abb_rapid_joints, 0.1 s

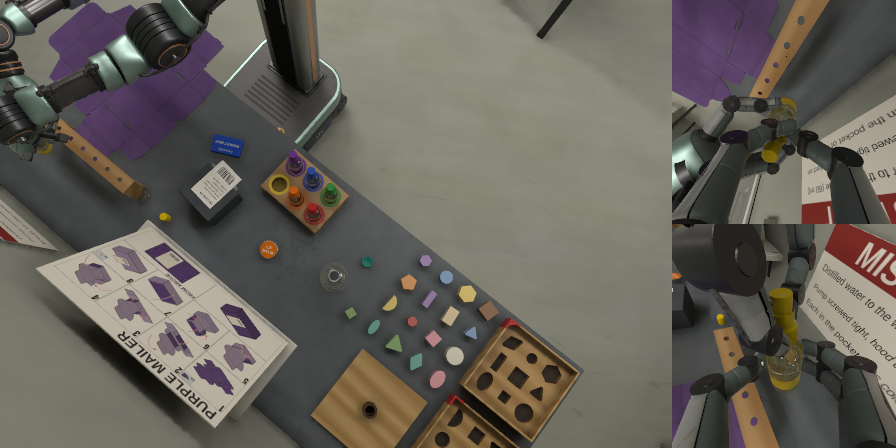R joints 30 -6 77 38 -69 19, 695 -42 222, 53 66 -53, 84 -45 29, 30, tips 0 -24 145, 12 23 146, -12 23 146. L joints 64 -16 38 14 -91 -134, 695 -19 263, 10 -39 -91, 87 48 -11, 4, tips 0 11 144, 12 6 139, -12 -25 147. Torso joints 843. Base. Camera 554 746 1303, -13 -10 -99, -63 78 0
T_ROB_R: MoveAbsJ [30.3,-5.8,77.3,38.3,-68.7,18.9], vmax, fine, tool0;
T_ROB_R: g_MoveTo 30.2;
T_ROB_R: Set_thumb [0.0,-23.9,145.1];
T_ROB_R: Set_index [11.5,23.3,145.7];
T_ROB_R: Set_middle [-11.5,23.5,145.7];
T_ROB_L: MoveAbsJ [64.4,-16.2,38.0,14.0,-91.1,-134.3], vmax, fine, tool0;
T_ROB_L: g_MoveTo 3.7;
T_ROB_L: Set_thumb [0.0,10.9,144.3];
T_ROB_L: Set_index [11.5,5.6,138.9];
T_ROB_L: Set_middle [-11.5,-25.4,147.2];
Set_torso [843.4];
Set_base [0.0,0.0,0.0];

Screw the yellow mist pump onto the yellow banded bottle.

T_ROB_R: MoveAbsJ [30.4,-5.7,77.3,38.6,-68.9,18.6], vmax, fine, tool0;
T_ROB_R: g_MoveTo 15.6;
T_ROB_R: Set_thumb [0.0,6.7,130.9];
T_ROB_R: Set_index [11.5,1.0,137.6];
T_ROB_R: Set_middle [-11.5,-1.3,136.7];
T_ROB_L: MoveAbsJ [64.5,-16.1,37.8,14.1,-91.1,-134.5], vmax, fine, tool0;
T_ROB_L: g_MoveTo 15.0;
T_ROB_L: Set_thumb [0.0,18.9,144.3];
T_ROB_L: Set_index [11.5,-3.4,140.9];
T_ROB_L: Set_middle [-11.5,-28.4,146.2];
